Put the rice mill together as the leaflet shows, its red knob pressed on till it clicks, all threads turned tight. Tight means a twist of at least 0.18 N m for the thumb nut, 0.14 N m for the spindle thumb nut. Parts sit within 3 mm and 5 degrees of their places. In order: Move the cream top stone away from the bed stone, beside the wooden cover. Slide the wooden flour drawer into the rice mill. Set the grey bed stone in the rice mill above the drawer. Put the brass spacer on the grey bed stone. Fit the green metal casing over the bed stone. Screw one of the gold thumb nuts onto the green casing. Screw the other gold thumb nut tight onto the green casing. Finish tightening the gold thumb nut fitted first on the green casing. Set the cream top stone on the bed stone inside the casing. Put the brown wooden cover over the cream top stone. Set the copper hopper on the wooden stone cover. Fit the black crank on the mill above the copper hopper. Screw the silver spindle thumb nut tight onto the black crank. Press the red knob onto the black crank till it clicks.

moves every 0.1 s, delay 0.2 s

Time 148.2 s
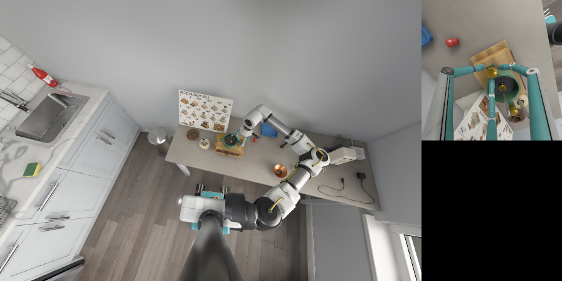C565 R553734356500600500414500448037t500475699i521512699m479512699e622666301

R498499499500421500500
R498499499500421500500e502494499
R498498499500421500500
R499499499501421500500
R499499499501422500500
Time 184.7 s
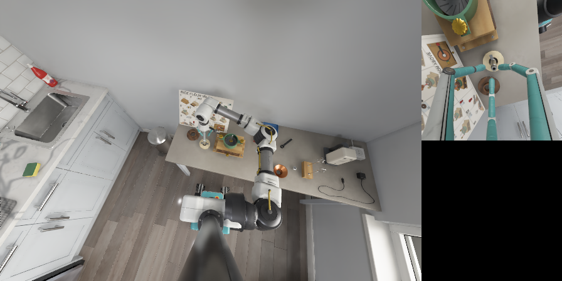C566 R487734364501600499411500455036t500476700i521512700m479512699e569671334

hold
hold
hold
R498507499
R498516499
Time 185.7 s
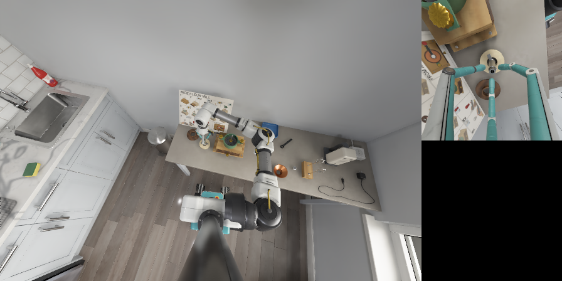C566 R485745364500600500410500456036t500476700i521512700m479512699e568676333

hold
hold
Rt500503500i497499500m502499500
Rt500509500i492496500m507496500
Rt500511500i490494500m510494500
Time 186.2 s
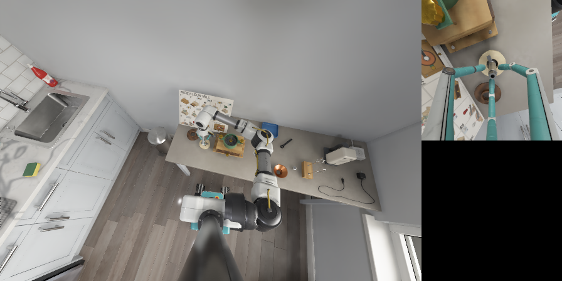C566 R485749364500600500410500456035t500477700i521512700m480512699e568678332

Rt500504499i496497499m504497499
Rt500507497i490494496m509495496
Rt500510496i486492494m512493495
Rt500505498i491495497m506497498
Rt500505498i489494496m507496498
R499497499t500507498i487493495m509495497
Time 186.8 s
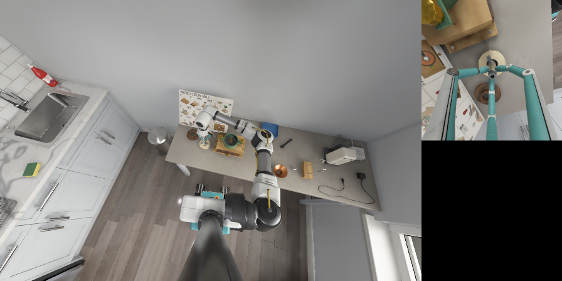C566 R485749364500600500410500456016t500486698i514508699m488507698e568678332

R499491499t500508497m510494496
R499482499i486493495
R499470499t500509497i486492494m512494495
R499462499t500510497i484491494m514493495
R499461499t500512496i482489492m516492493
R499466499i481489492m517491493
R498475499t500512496
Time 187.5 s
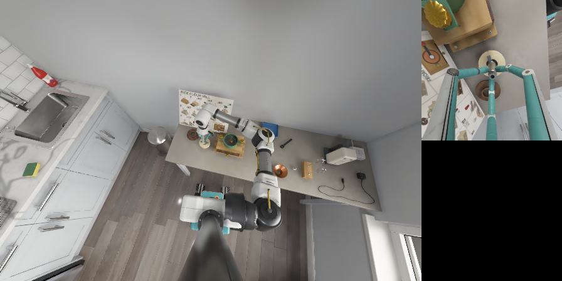C566 R485743364500600500410500456015t500487698i513508699m488506698e569675333

Ri482489492
hold
R499496499
hold
hold
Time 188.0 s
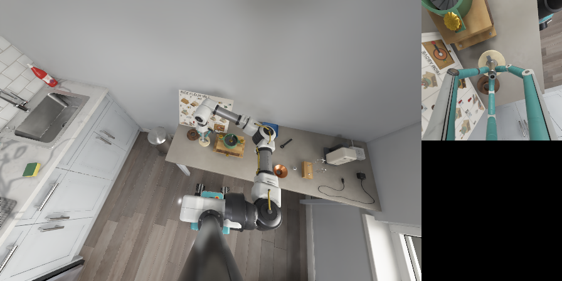C566 R485734364500600500410500456015t500487698i513507699m488506698e569671334

R505488498
R511478498500499500500
R520462497500498500500
R527450497e527469497
R535441497499497500500e533459495
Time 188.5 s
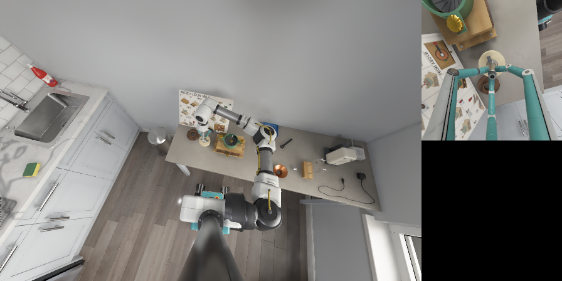C566 R487732364500600500410500456015t500487698i513507699m488506698e570670333

R541437496499497500500e537450492
R548438495499497500500e544450486
R554442494499497500500e547455482
R560447495499497500500e551457475
R563453494499497500500e552466471
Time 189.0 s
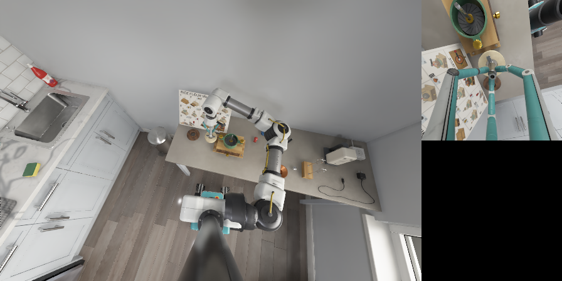C566 R500712363499600500412499452015t500487698i513507699m488506698e582655331

R567460494499497500500e551473468
R566470494499497500500e551476464
R556488495e544485467
R542506496499498500500
R525518497499499500500
